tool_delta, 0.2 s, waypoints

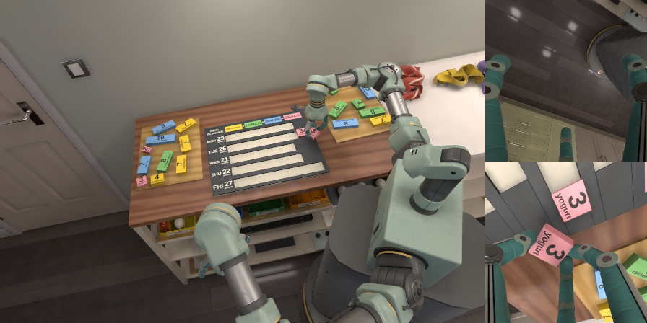R 218 968 906, 5 100 4, 69 -7 72, 31, tips 0 -49 148, 8 7 147, -9 6 147. L -98 752 245, 0 100 0, 40 0 92, 142, tips 0 82 147, 71 -41 147, -71 -41 147. Base. Camera 1041, -8 79 61, 99 10 0

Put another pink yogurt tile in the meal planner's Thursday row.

R501457497500502465485t500512499i494491496m505494497 L500500500500500500500 B500500500
